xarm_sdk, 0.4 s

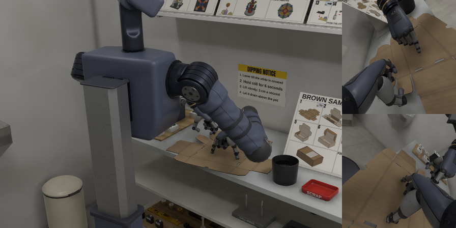R 475 -130 12, 0 -1 -100, 5 100 -1, 72, tips 16 -11 122, 16 108 123, 6 44 74, -10 40 66, -21 39 60. L 570 18 43, -1 10 -99, -15 98 11, 28, tips 16 -18 106, 16 -79 107, 6 -44 75, -10 -40 66, -22 -39 60. Base. Camera -1136 -872 878, 79 50 -36, 51 -86 -4
right.set_servo_cartesian([474.5, -130.0, 12.2, -179.2, 0.0, 176.8])
right.set_gripper_position(640)
right.move_thumb(16.0, -11.2, 122.5)
right.move_index(15.7, 108.4, 122.6)
right.move_middle(6.2, 43.9, 74.5)
right.move_ring(-10.1, 39.8, 66.2)
right.move_little(-21.0, 38.9, 59.7)
left.set_servo_cartesian([570.4, 18.0, 42.9, 174.0, 0.2, -171.2])
left.set_gripper_position(250)
left.move_thumb(16.0, -17.9, 106.2)
left.move_index(16.1, -78.6, 107.5)
left.move_middle(6.2, -43.7, 74.5)
left.move_ring(-10.0, -39.9, 66.0)
left.move_little(-21.6, -38.7, 59.9)
base.move(0.0, 0.0, 0.0)

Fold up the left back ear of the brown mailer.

right.set_servo_cartesian([473.9, -131.7, 0.1, -180.1, 0.1, 176.9])
right.set_gripper_position(511)
right.move_thumb(13.0, -7.2, 122.5)
right.move_index(15.6, 104.0, 124.7)
right.move_middle(6.2, 43.9, 74.4)
right.move_ring(-10.2, 39.8, 65.9)
right.move_little(-21.3, 38.8, 60.2)
left.set_servo_cartesian([573.7, 31.6, 6.3, 191.9, 0.0, -170.7])
left.set_gripper_position(267)
left.move_thumb(16.0, -15.6, 106.3)
left.move_middle(6.2, -43.5, 74.7)
left.move_ring(-10.1, -40.4, 65.9)
left.move_little(-21.3, -38.7, 60.0)
